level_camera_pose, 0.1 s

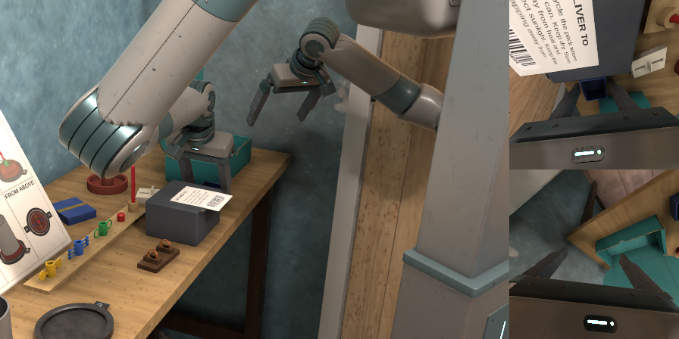R 81 425 1391, -26 83 50, -89 0 -46, 128. L -64 547 1202, 13 92 38, -95 0 32, 71. Base. Camera 575, 2 37 93, 100 -6 0
R520606598474583550411500454128 L484637551513592538405500532071 B500500500

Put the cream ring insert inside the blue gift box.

L483633549
